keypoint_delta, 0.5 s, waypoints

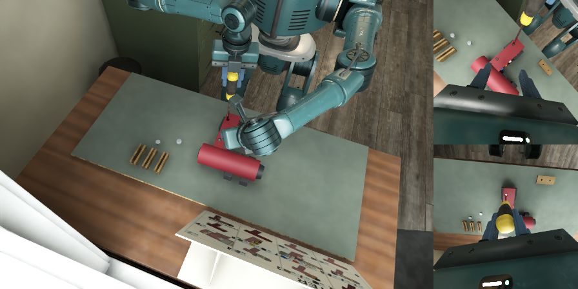R 62 604 582, 0 100 1, 100 0 -6, 28. L 75 670 457, -17 79 59, 96 0 27, 60. Base. Camera 839, 3 85 53, 100 -3 0

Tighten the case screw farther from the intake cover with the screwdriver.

R500513500510501500491501501 L500500500 B500500500
